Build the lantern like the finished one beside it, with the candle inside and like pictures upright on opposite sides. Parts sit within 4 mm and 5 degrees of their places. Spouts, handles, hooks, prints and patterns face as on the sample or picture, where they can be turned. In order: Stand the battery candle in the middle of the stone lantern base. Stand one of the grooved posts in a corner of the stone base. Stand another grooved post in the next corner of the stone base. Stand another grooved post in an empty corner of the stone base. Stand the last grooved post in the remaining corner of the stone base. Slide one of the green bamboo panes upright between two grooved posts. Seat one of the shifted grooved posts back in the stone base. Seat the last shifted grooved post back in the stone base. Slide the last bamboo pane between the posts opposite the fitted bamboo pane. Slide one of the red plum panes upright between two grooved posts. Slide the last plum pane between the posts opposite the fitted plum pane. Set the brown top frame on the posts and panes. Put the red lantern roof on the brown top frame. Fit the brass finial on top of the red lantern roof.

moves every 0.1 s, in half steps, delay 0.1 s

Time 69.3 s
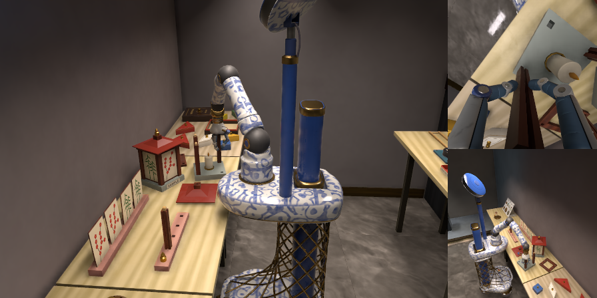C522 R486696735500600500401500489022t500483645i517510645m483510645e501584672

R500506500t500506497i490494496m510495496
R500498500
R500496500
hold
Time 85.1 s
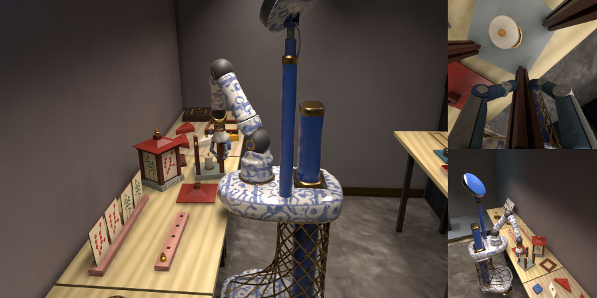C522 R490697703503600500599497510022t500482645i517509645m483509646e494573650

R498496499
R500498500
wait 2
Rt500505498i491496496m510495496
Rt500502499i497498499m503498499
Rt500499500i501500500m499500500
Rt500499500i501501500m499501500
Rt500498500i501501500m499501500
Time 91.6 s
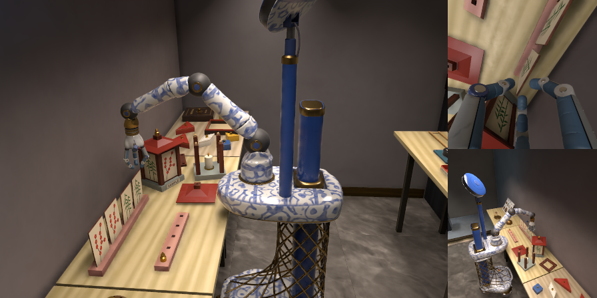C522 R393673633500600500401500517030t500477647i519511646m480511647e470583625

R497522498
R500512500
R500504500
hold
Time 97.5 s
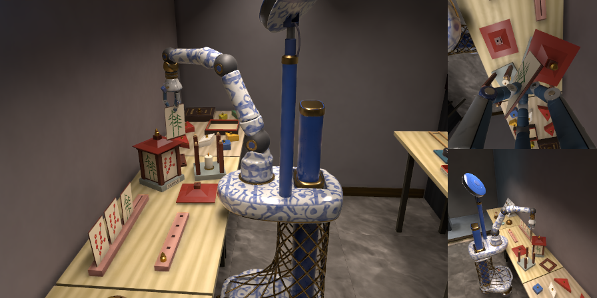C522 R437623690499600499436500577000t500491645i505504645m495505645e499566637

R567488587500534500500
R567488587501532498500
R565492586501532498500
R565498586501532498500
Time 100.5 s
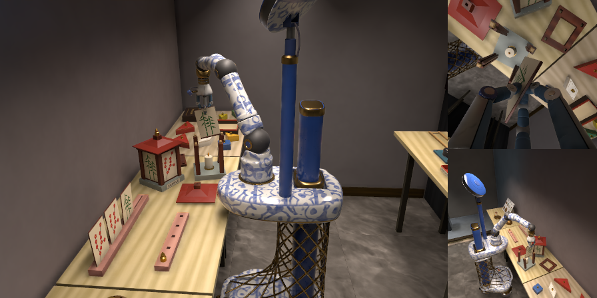C522 R470642733500600499490501599000t500491645i505505645m496505644e499575657

R504484501
R503476502
R500472500
R500474500
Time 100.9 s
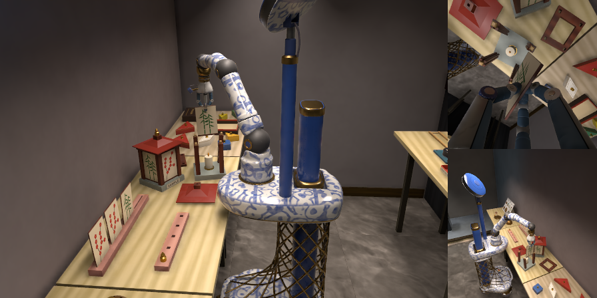C522 R471638733500600499490501599000t500491645i505505645m496505644e499574658

R500478500
R500486500
R499492502
hold
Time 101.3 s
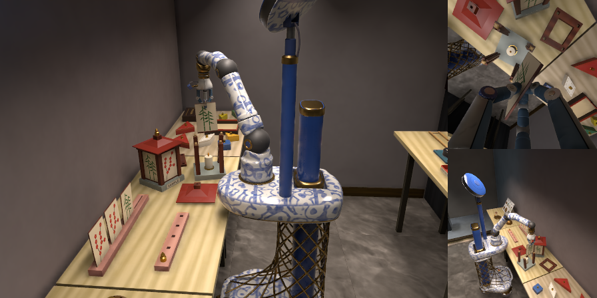C522 R471634733500600499490501599000t500491645i505505645m496505644e500574658

hold
R501498498
hold
hold
hold
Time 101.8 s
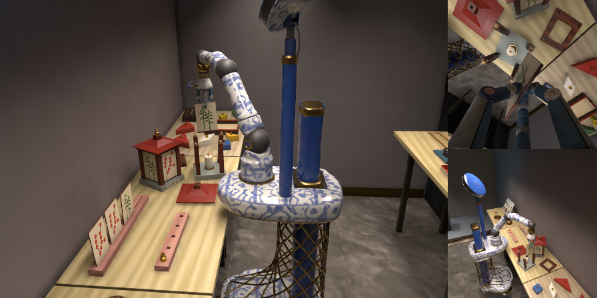C522 R471634733500600499490501599000t500491645i505505645m496505644e500574658

R504504498501502506500
R506506494501504510500
R505508496502504508500
R503514499
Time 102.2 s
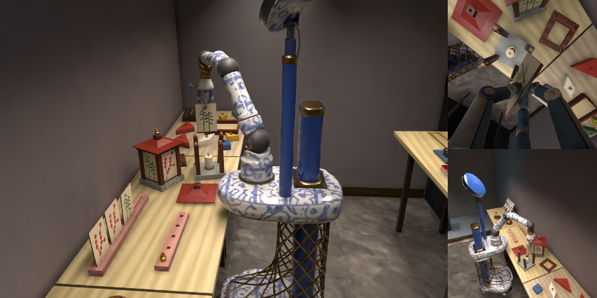C522 R471635733495600500492500600000t500491645i505505645m496505644e501573656

R500518500
R500518500
R501518498
R500518500
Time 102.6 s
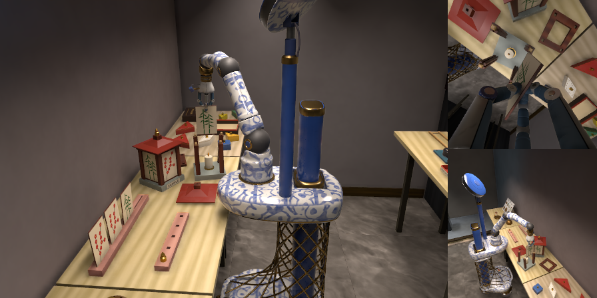C522 R471639733495600500492499600000t500491645i505505645m496505644e502572656

R500518500
R500518500
R500514500
hold
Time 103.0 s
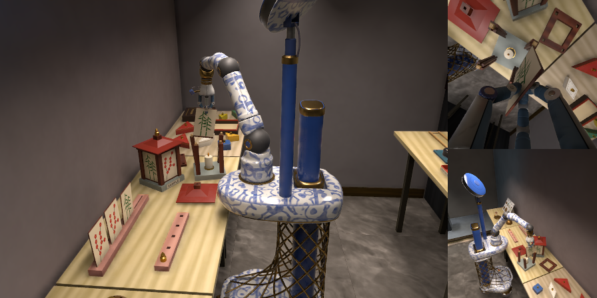C522 R472642733494600500492499600000t500491645i505505645m495505644e502573656

Ri469480469
R496504499
R496508499
R496528499
R496552499500500500500
R493576500
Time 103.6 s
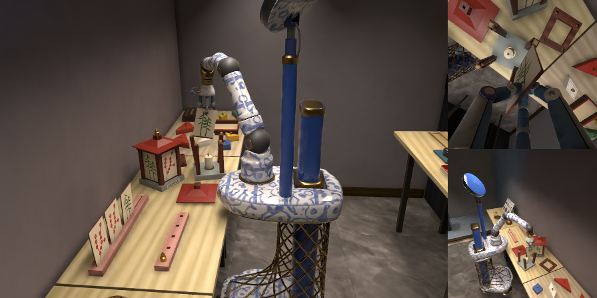C522 R472644733494600500492499600000t500491645i505505645m495505644e502573656

R493584500
R493586500
R491586499
R489588498
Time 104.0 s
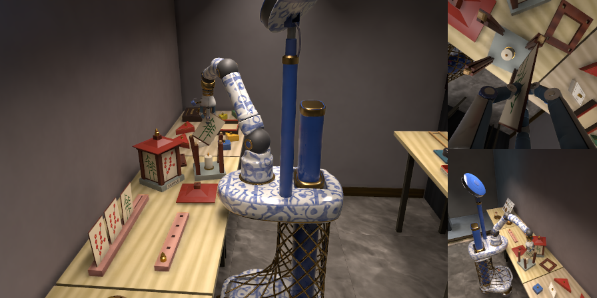C522 R473659733494600500492499600000t500491645i505505644m495505644e500575658

R492598497
R494594498
R496580499
R497504505500500500500
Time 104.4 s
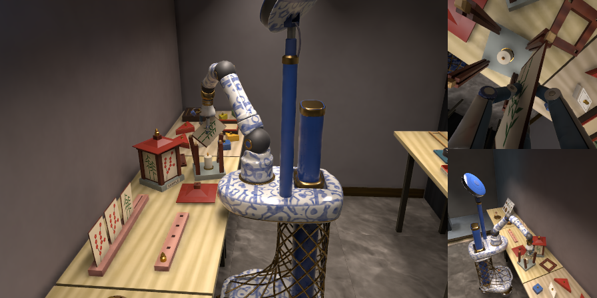C522 R471670733494600502492498600000t500492644i505505644m496506644e497577661

hold
hold
Ri469480469
hold
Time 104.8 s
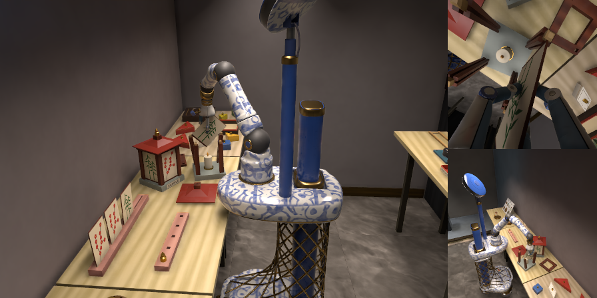C522 R471670734496600502492497600000t500492644i505505645m496506645e497577660

R500504500
R500496500
R500488500
R500482500
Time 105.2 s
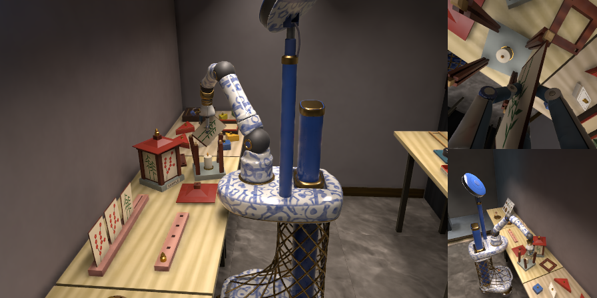C522 R471670734496600502492498600000t500492644i505505645m496506645e497577660

R500478500
R500474500
R500468500
R500454500
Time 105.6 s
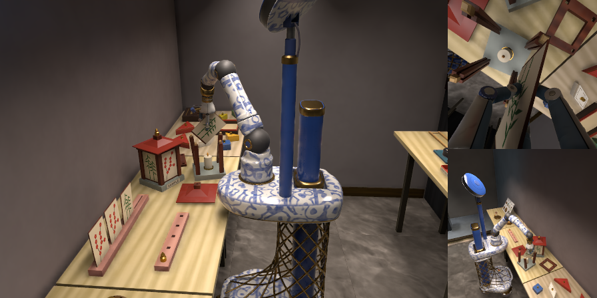C522 R471665734494600502492498600000t500492644i505505645m496506645e498576659

R500438500
R502430501
R502432501
R499444502
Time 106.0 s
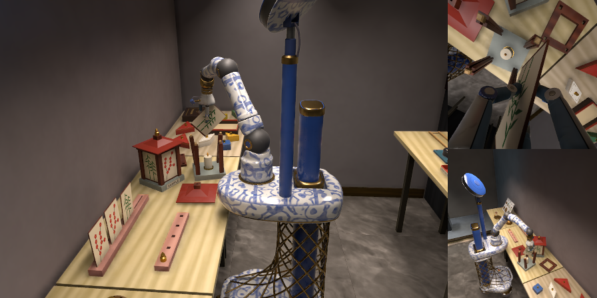C522 R472653734494600502492498600000t500492644i505505645m496506645e500573657

R500460500
R500476500
R500488500
hold
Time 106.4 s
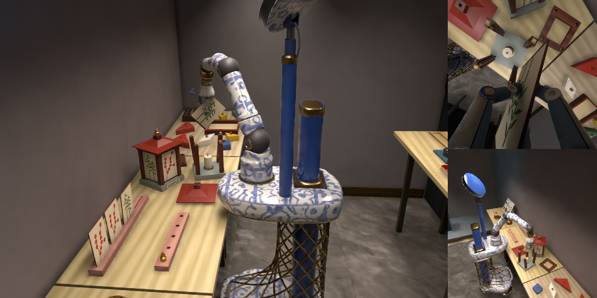C522 R472643734494600502492498600000t500492644i505505645m496506645e501573656

hold
hold
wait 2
R496498481498502496500
R491498456496504492500
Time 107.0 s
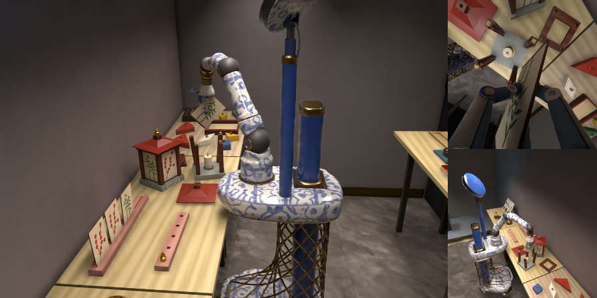C522 R472643734494600502492498600000t500492644i505505645m496506645e501573656

R485496428496506488500
R480496410495510485500
R480496400494510484500
R478496395493510481500
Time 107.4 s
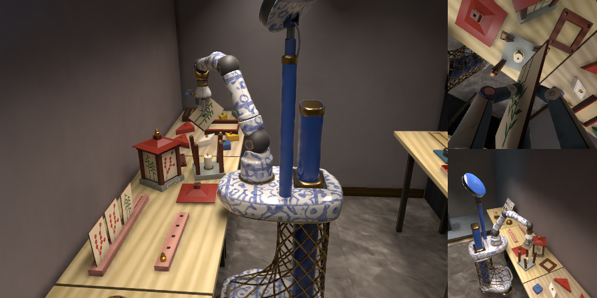C522 R469642720502600499497501600000t500492644i505505645m496506645e502569647

R477498394492512480500
R475502392492512480500
R474510394492512480500
R471516395494512479500
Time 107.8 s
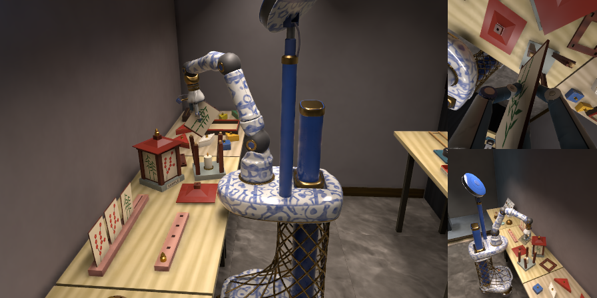C522 R464642697516599494506505600000t500492644i505505645m496506645e503565637

R468524400494510479500
R466532403494510479500
R464542406494512479500
R461550410495512478500
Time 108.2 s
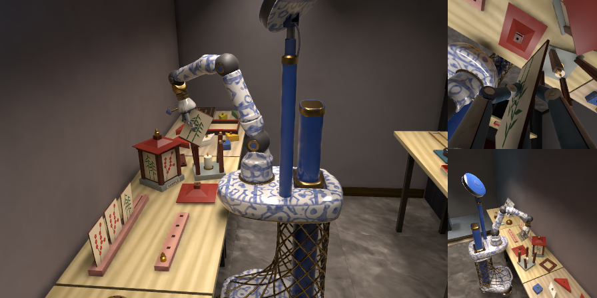C522 R457647675530595489515507599000t500492644i505505645m496506645e499565632

R460556416497512479500
R459562420496510481500
R461564424496510481500
R459568425498510482500
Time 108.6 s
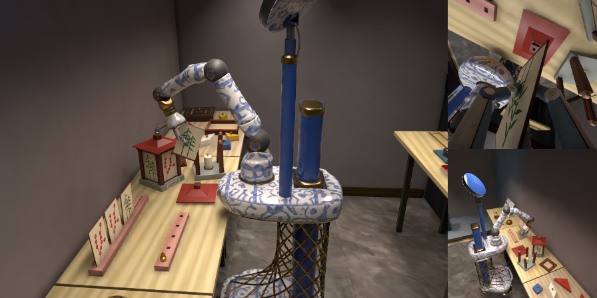C522 R449659656543589484524506597000t500492644i505505645m496506645e487571629

R459568428498510482500
R459568428498510482500
R458570429499510483500
R460572430499508483500
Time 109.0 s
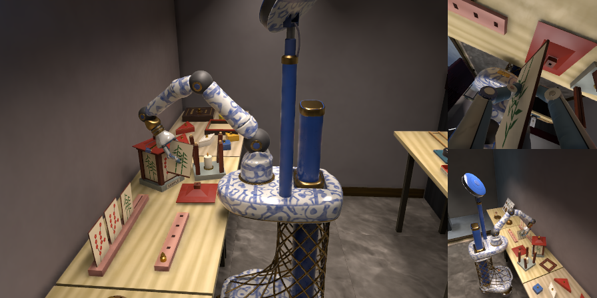C522 R440674640555581479532503595000t500492644i505505645m496506645e471582626

R466572439498508484500
R473572451501506488500
R480570465501504491500
R484568473499504494500
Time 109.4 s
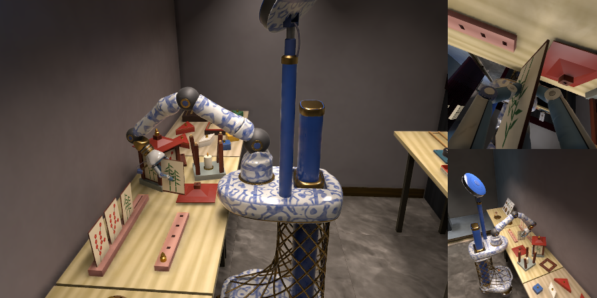C522 R433689627563574476537498593000t500492644i505505645m496506645e458598623

R491556485
R496542495500502500500
R498526499
R500512500
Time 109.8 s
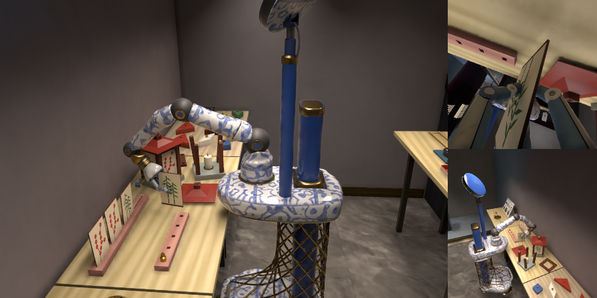C522 R431702623566571475538497592000t500492644i505505645m496506645e452608622

R502504501
hold
hold
hold
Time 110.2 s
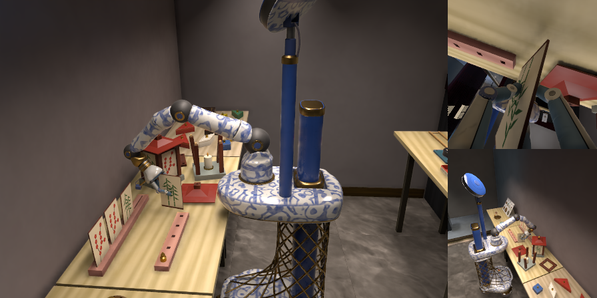C522 R431704623565572475539497592000t500492644i505505645m496506645e452609622

R500498500
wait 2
R500510500
R501522498502500501500
R501522498
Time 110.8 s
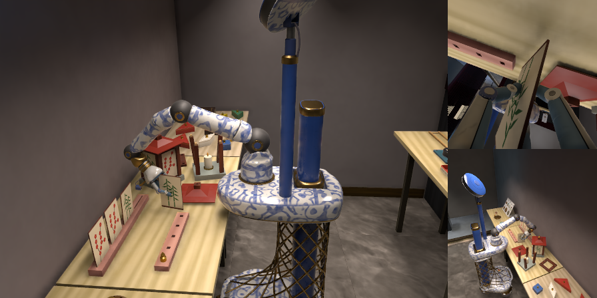C522 R431705623565572475539497592000t500492644i505505645m496506645e452609622

R500516500
R500508500
hold
R500500500
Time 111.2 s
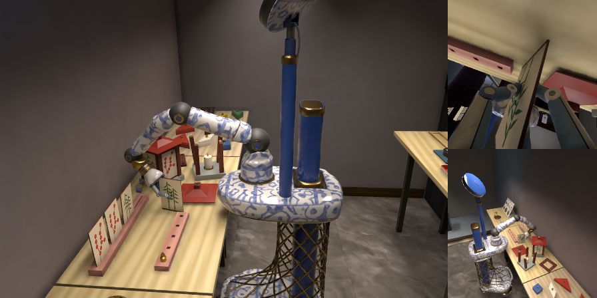C522 R431708622565572475539497592000t500492644i505505645m496506645e451611622

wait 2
Rt500514492i482488487m517488487
Rt500501500i499500500m501500500
Rt500499500i501500500m499500500
Rt500499499i501500499m499500499
Rt500498499i501500499m499500499
Rt500498499i501500499m498500499
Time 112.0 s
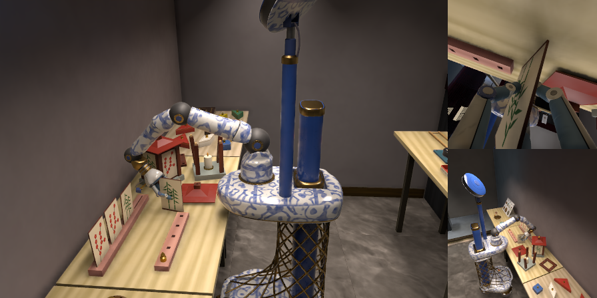C522 R431708622565572475539497592005t500489645i507507646m494508645e451611622

Rt500497500i502501500m498500500
Rt500498500
Rt500500501
Rt500502500
hold
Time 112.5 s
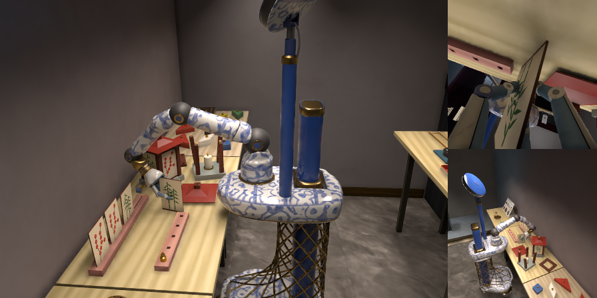C522 R431708622565572475538497592009t500487645i509508645m492508645e451611622

hold
hold
R502488501502500501500
R503476502502500504500
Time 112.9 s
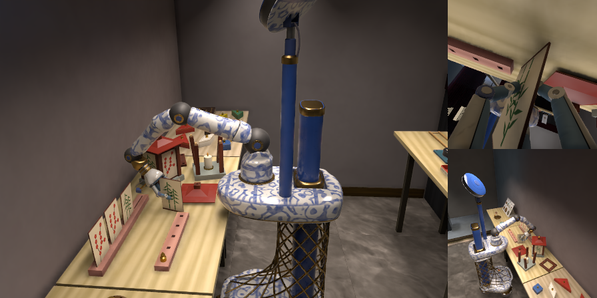C522 R431708622565572475539497592008t500488644i509508646m492508645e451611622

R505472503504498512500
R503474502506498521500
R506474499508500527500
R507476497511500531500
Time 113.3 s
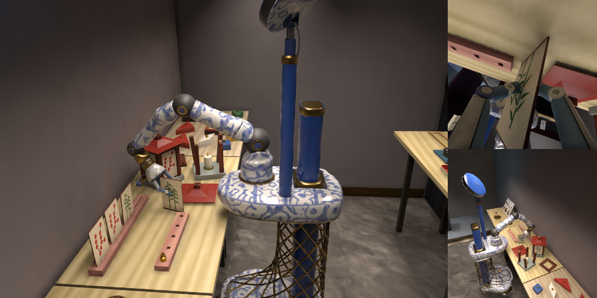C522 R431702623556580479538498592008t500488644i509508646m492508645e455602620

R507476497512498532500
R506476499512498532500
R506476499512498532500
R507476497512498532500
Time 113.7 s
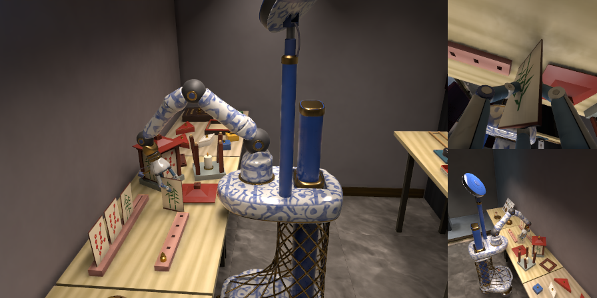C522 R432698623535593487538499593008t500488644i509508646m492508645e466587616

R507476497511498534500
R507476497512498532500
R506478499512500529500
R504480498510500525500
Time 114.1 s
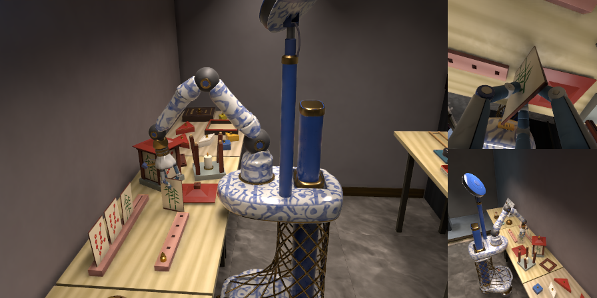C522 R432693622512599496537500593008t500488644i510508646m492508645e480575613

R504482498507498519500
R502482497503498509500
R499488497
R498494499502500501500
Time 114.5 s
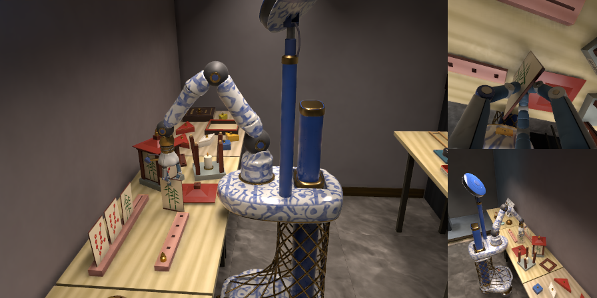C522 R433689622500600500536500593008t500488644i509508646m492508645e489569612

R500498500
hold
hold
hold
hold
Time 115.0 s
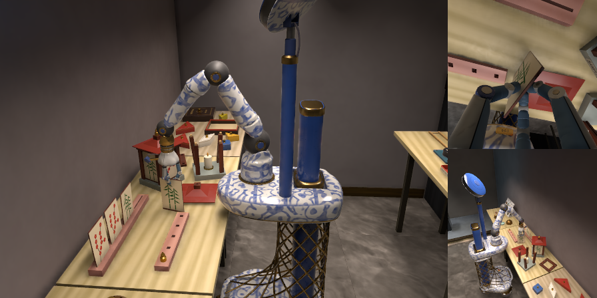C522 R433689622500600500536500593008t500488644i509508646m492508645e490569612

Rt500501502i499497501m501497501
hold
Ri498497501m501497501
Rt500497500i496497500m498500500
Ri496496500m498500500
Rt500498500i495496499
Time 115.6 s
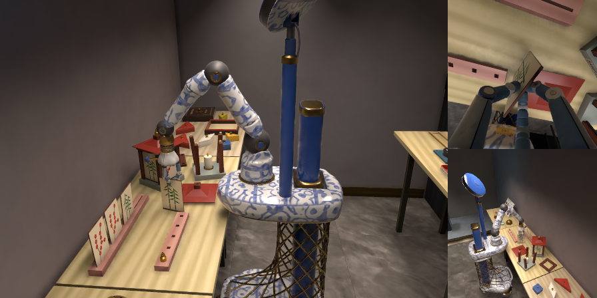C522 R433689622500600500536500593006t500487647i508506647m492506646e490569612

Rt500513495i487491491m514491492
Rt500524487i475485478m527484479
Rt500531479i468481465m535480467
Rt500529480m533481468
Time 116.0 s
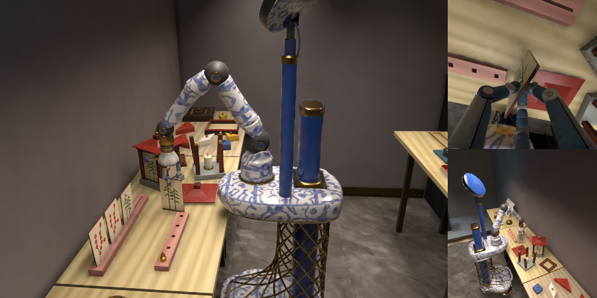C522 R433689622500600500536500593000t500488646i504503646m493504645e490569612

Ri469481467
hold
hold
R501476503
R502450511500498500500
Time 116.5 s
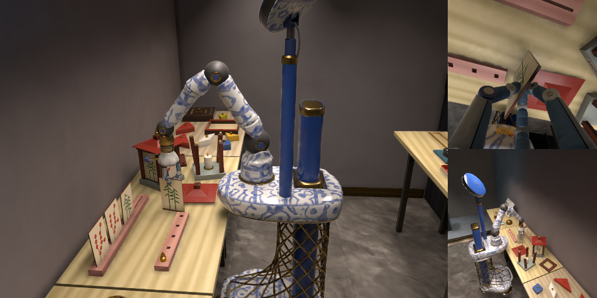C522 R433689622500600500536500593000t500489645i504503645m494504645e490569612

R506434535500494500500
R505428561498492499500
R506432581498488499500
R511440589500486500500
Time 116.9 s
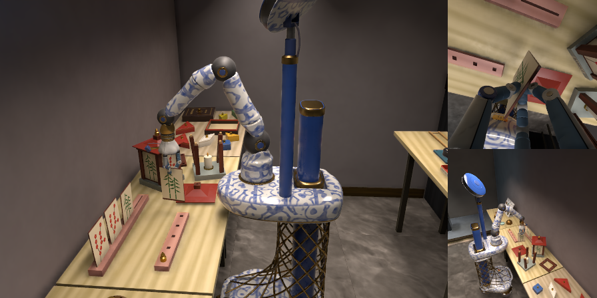C522 R433676629500600500533500594000t500489645i504503645m494503645e498565615

R517442590500486500500
R521444591501486498500
R530446589501484498500
R536446586501484498500
